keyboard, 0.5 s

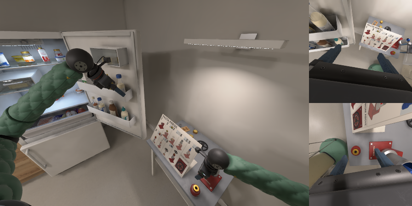R 279 683 302, -9 98 18, 69 -7 72, 82. L -207 246 517, 38 80 46, 70 8 -71, 110. Base. Camera 1684, 0 54 84, 100 0 0

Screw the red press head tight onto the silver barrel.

R> a5 f94 s28 k8 q11 l5 L> d1 f1 w2 B 0 0 0.1
